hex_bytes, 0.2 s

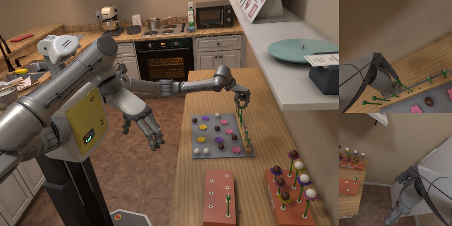R -123 428 578, 0 100 0, 81 0 -59, 104, tips 9 -10 133, 25 112 135, 7 113 135, -11 113 131. L 327 765 1221, 0 100 0, -100 0 -7, 3, tips 16 -37 134, 18 -63 136, 7 -49 68, -12 -46 60. Base. Camera 1776, -6 53 85, 99 11 0

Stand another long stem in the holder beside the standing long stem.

8008008008008008000008008008008008008008008008008008008009BA8C47C77FC7FE879FFF800800800800800800800800800800800800800800800
